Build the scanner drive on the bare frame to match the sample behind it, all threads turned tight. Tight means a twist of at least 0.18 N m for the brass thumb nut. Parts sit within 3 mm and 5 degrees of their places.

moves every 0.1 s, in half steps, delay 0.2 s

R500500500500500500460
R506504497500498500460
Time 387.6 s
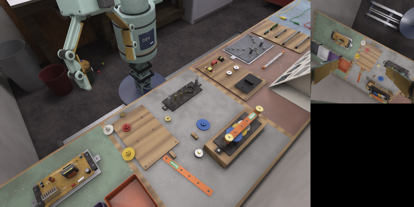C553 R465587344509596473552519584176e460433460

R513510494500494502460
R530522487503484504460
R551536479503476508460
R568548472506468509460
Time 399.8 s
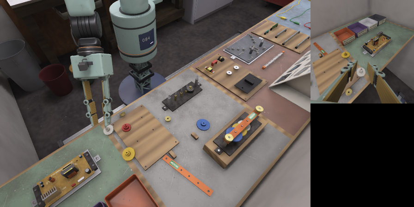C553 R442643338505576435402515509043e442463419

hold
hold
hold
R502516498500500500481
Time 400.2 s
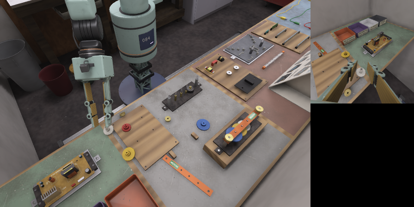C553 R442643338505575434402515510043e442464418

R505534495
R505536495
R504526501
R503514504
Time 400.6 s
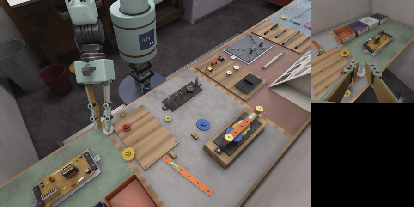C553 R443649337505575434402515510024e442469414

hold
hold
hold
R500500500500500500476
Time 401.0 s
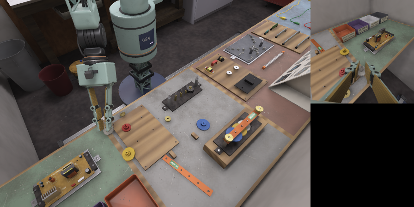C553 R443650338505575434402515510024e442470412

R500500500
hold
hold
hold
hold
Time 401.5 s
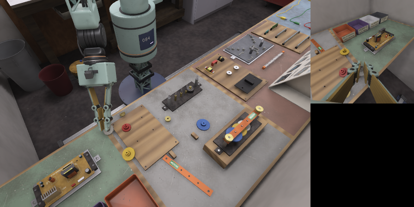C553 R443650338505575434402515510011e442470412

R500496500
R500480500
R502460502
R511452506502508502500
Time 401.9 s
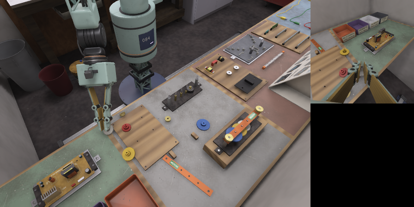C553 R443648338505575434402515510010e443469413

R525456514503514506500
R552462527501514508500
R573466544501512506500
R586474550501508506500
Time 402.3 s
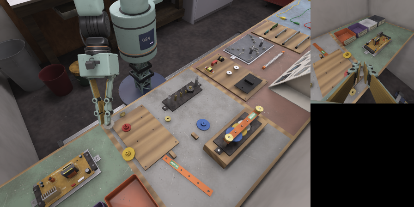C553 R449639341498576435402512517010e453460422

R590482551501504506500
R590486551501502504500
R590486551499502504500
R590488551501502504500
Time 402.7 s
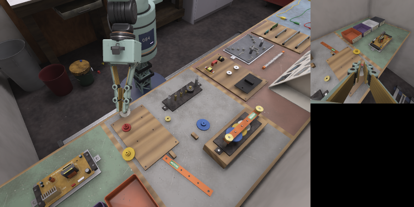C553 R470634354492575435403508522010e473454428

R590488551501502504500
R588488551499502504500
R586490550497502505500
R583490546497502505500
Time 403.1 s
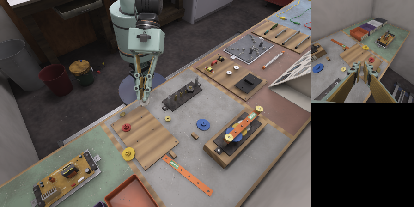C553 R488631364488574434403505523010e493451436

R585488546
R588488549498498502500
R588490551496496503500
R590494551496496503500
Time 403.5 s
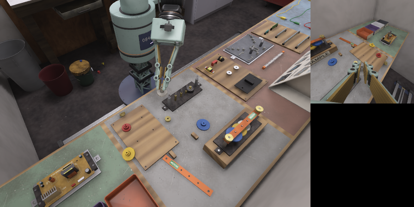C553 R507629374485572432403503524010e511450445

R588498549496498503500
R579508545494502503500
R565518535492506503500
R540526521494508503500
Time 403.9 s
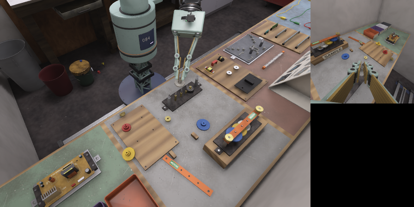C553 R525628385483569429403501524010e530453455

R518528509496508503500
R502522502498504500500
hold
hold
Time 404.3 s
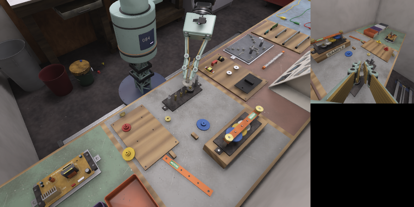C553 R531634388478566428404500529010e543460456

hold
R500506498
R500512498
R500520498
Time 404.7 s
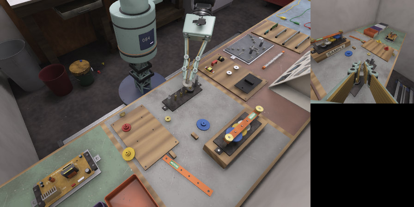C553 R531634388479566428404500529010e543460455

R500526500
R500534500
R500540500
R500534500
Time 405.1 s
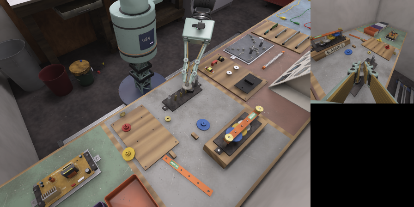C553 R531640388479566428404500529010e547466451

R500524500
R500510500
hold
hold
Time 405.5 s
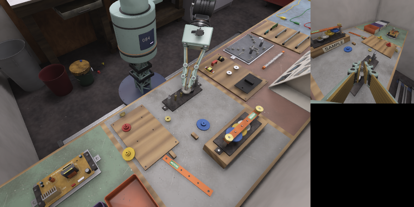C553 R531645388479566428404500529010e551471448

R500502500500500500514
R500502500500500500500
hold
hold
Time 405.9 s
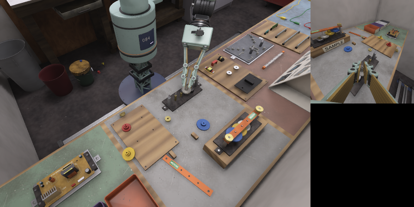C553 R531645388478566428404500529020e551471448

R500496500
R500478500
R498460498
R492458491504494497500
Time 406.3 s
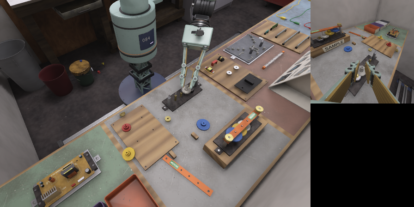C553 R531643388479566428404500529024e549470449

R484468478506488497500
R462476458507490495500
R447482440507492495500
R436488426505496495500
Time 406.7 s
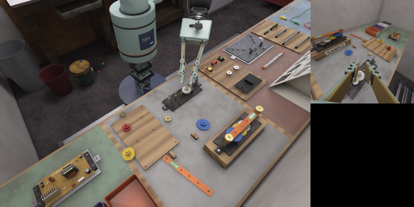C553 R525635382485569430403501523024e535460449

R434494424503498495500
R433498422503500493500
R433500422503500493500
R433502422501496496500
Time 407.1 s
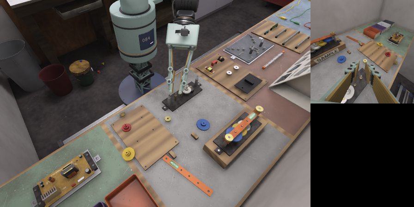C553 R511634365488572432402504522024e515456439

R433500422501494496500
R431502423501494494500
R434502424501492494500
R434502424499492494500
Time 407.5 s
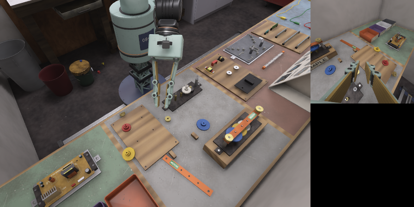C553 R498635350493574433402507518024e496457430

R434500424499492494500
R435502422499494494500
R433504422499494494500
R433506422497494494500
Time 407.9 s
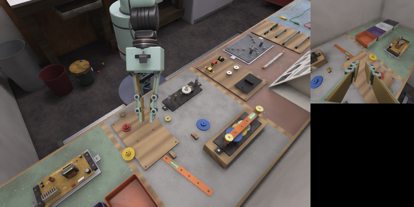C553 R484635333499575434401511513024e479459423

R436510424497492494500
R445520431497488494500
R453526443495484493500
R472532466495486495500
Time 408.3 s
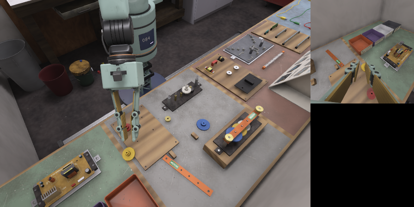C553 R468638315508575434401515505024e464465416

R489530486497490496500
R502518498497494496500
hold
hold
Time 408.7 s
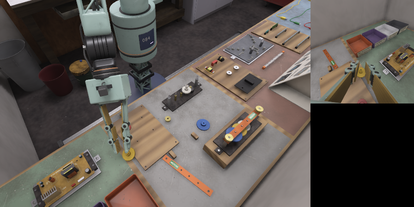C553 R466643312514573434402517498024e456471410

hold
R505518495
R509534492
R509538494
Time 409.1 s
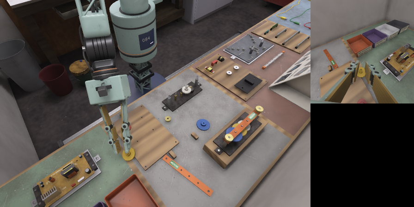C553 R466644312515573433402518498024e456472409

R504526501
R503514504
hold
R500498500
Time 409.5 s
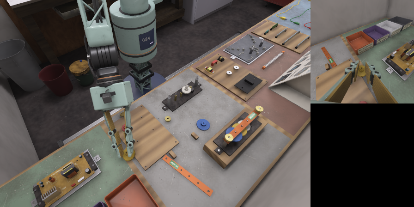C553 R467651311515573433402518498024e456477405

hold
hold
hold
R500500500500500500476
hold
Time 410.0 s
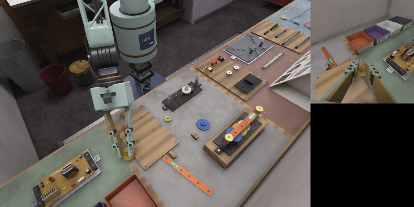C553 R467651311515573433402518498024e456477405

hold
hold
hold
hold
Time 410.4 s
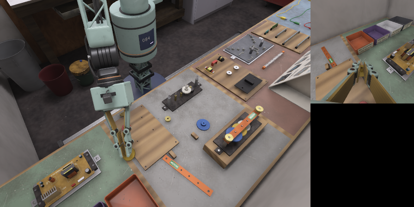C553 R467651311515573433402518498010e456477405

R500490500500502500500
R500472500
R508460511500506502500
R519460525501512506500
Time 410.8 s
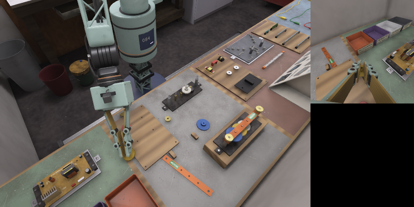C553 R467648311514573433402518499010e457475407

R536464544499514508500
R552468564499514508500
R562474576499510508500
R565480580501506508500
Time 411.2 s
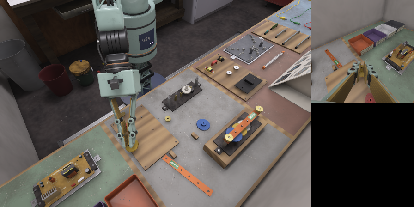C553 R476639322505573431401514508010e468466415

R565482580501504506500
R565484580501504504500
R565484580499506506500
R565484582497506507500
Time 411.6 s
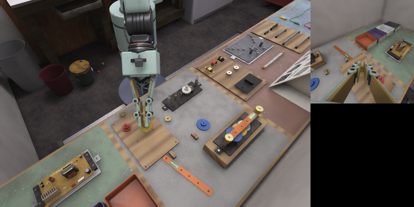C553 R490635340499572431401510512010e483459424

R565484582497506507500
R565486580497506507500
R567486580499504506500
R565486580499502506500
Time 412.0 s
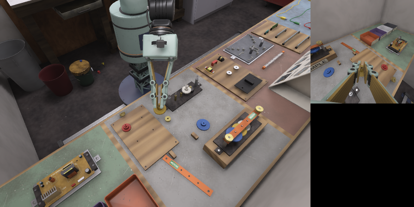C553 R504631358493570429401506516010e501456433

R565488582497500505500
R567492582497500505500
R560502575495504505500
R550512564495508505500
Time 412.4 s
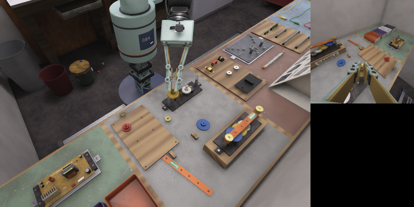C553 R518629375490567427401503516010e518454445

R536524542495510505500
R518530521497510505500
R505526505498506502500
hold
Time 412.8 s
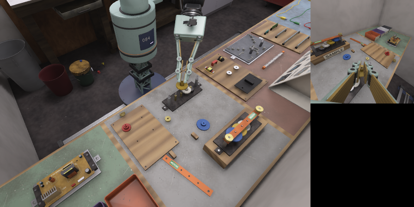C553 R525633383483564425403500522010e536460449

hold
hold
hold
R500506500
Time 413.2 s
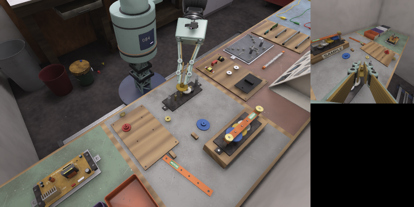C553 R524634383482564425403500523010e538462448

R500512500
R500516500
R500520502
R500528500
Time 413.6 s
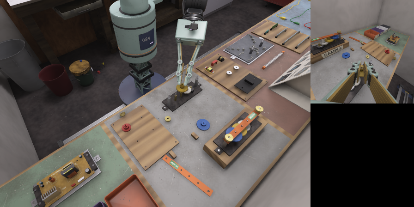C553 R525636383482564425403500523010e539464447

R500532500
R500526500
R500518500
R500508500
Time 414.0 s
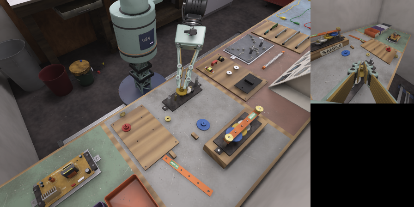C553 R525643383482564425403500523010e543470442

R500502500500500500500
hold
hold
R500502500500500500520
hold
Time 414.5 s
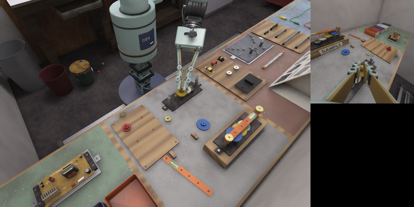C553 R525643383482564425403500523010e544471442

hold
hold
hold
hold
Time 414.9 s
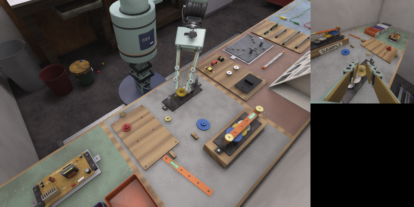C553 R525644383482564425403500523030e544472441

R500490500500498500500
R500470498502496500500
R506462487504486499500
R518470466508472501500
R532488440510464500500
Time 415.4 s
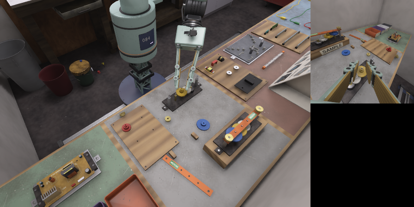C553 R525639383484564425402500521030e538466444

R540500418508464499500
R548510406506466497500
R550518404504466497500
R546522406504464497500
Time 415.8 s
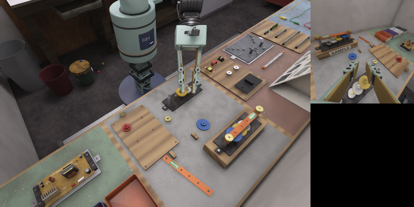C553 R533638366503569428400498494030e524462437

R545532411503460495500
R535534433501462496500
R520530464499468496500
R508520488499478496500
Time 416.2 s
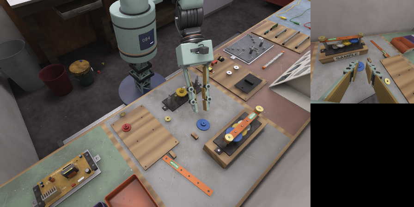C553 R542643349519571432404498472030e515468425

hold
R500502500499496496500
hold
R500502498
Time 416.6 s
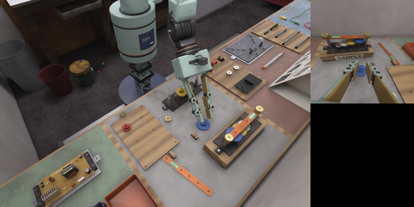C553 R544647346528570435408500460030e511471421

R503510495
R505526491
R505536491
R501534496
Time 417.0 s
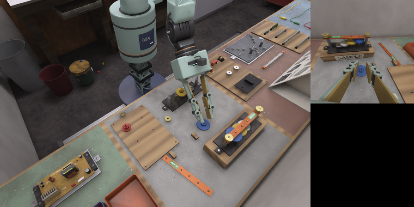C553 R544649345529570435408500460030e512474418

R498522502
hold
hold
R500500500
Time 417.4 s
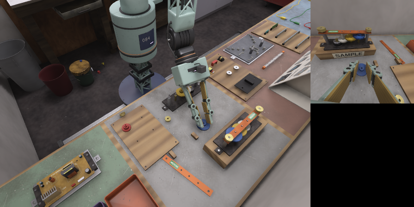C553 R544654344529570435408500460030e513478415

hold
R500500500500500500469
hold
hold
hold
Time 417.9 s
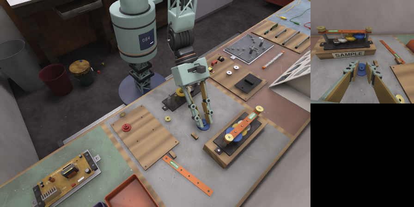C553 R544654344529570435408500460028e513478415

hold
hold
R500490500500502500500
R500470500500504502500
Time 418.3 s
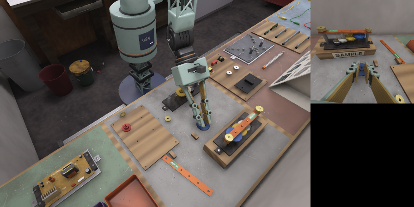C553 R544654344529570435408500460017e513478415

R490452512502516502500
R473444531504532501500
R457448554504540501500
R444456571503540504500
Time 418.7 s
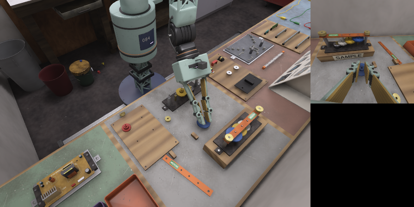C553 R541645347521571433404502471017e514469423

R437462578501538504500
R433466583501536504500
R433472581499540504500
R435484579499544504500
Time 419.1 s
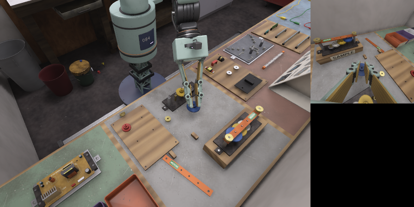C553 R528636364503572430400502497017e517459437

R450498560499542504500
R471512534497534507500
R490518512499522506500
R498512502
